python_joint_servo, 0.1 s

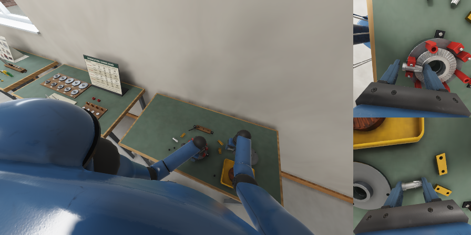R joints 1 23 58 0 -81 -7, 561 -222 876, 0 0 -100, -11 99 0, 49. L joints -33 1 96 0 -97 -57, 386 17 924, 0 0 -100, 100 0 0, 62. Torso joints 844. Base. Camera 96 29 1759, 53 23 -82, 40 -92 0
right.servo_j([0.013, 0.399, 1.007, 0.000, -1.408, -0.120])
right.gripper.move(0.049)
left.servo_j([-0.578, 0.021, 1.671, -0.003, -1.690, -0.994])
left.gripper.move(0.062)
torso.move(0.844)
base.move(0.000, 0.000, 0.000)

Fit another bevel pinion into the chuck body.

right.servo_j([0.008, 0.376, 1.092, -0.002, -1.469, -0.115])
right.gripper.move(0.039)
left.servo_j([-0.576, 0.022, 1.723, -0.003, -1.742, -0.988])
